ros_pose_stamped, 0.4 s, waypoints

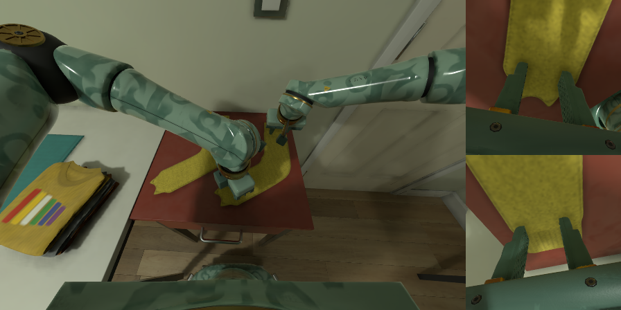R 601 -166 807, 36 -4 -93, 10 100 0, 36. L 376 -1 805, 0 1 -100, -88 -48 0, 36. Base. Head 0 55. Camera 199 0 1227, 57 0 -82, 0 -100 0
right_pose: {position: {x: 0.6007, y: -0.1657, z: 0.8071}, orientation: {x: 0.048, y: 0.981, z: -0.010, w: 0.186}}
right_gripper: {position: 0.0357}
left_pose: {position: {x: 0.3764, y: -0.0014, z: 0.8051}, orientation: {x: -0.861, y: 0.508, z: 0.001, w: 0.004}}
left_gripper: {position: 0.0357}
base: {forward: 0.0000, left: 0.0000, turn_left: 0.000}
head: {pan: 0.000, tilt: 0.958}

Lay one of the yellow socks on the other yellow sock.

right_pose: {position: {x: 0.6003, y: -0.1658, z: 0.7973}, orientation: {x: 0.047, y: 0.981, z: -0.010, w: 0.187}}
left_pose: {position: {x: 0.3770, y: -0.0018, z: 0.7963}, orientation: {x: -0.861, y: 0.508, z: 0.001, w: 0.004}}
head: {pan: -0.002, tilt: 0.960}
